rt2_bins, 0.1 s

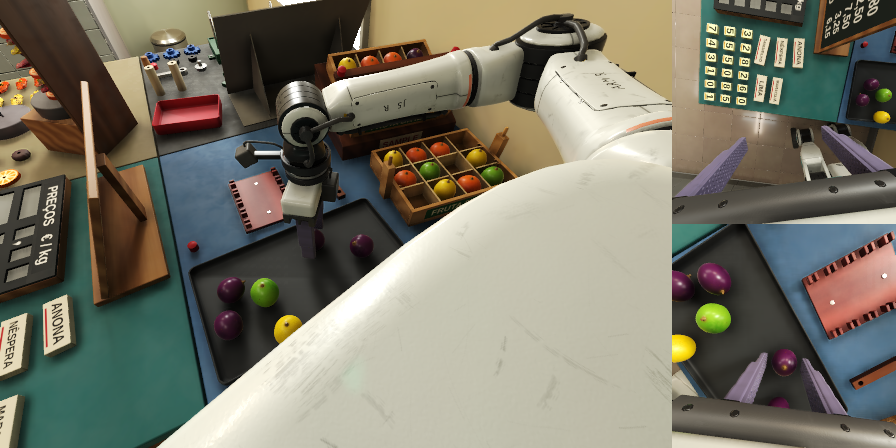R 409 -246 37, 0 1 -100, 62 -79 0, 58. L 364 249 280, 0 0 -100, 0 -100 0, 128. Base. Head -42 52. Camera 126 -50 515, 46 -41 -79, -67 -74 0

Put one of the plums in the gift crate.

0 128 128 128 128 128 128 172 128 128 128 128 128 128 0 128 128 128 128 128
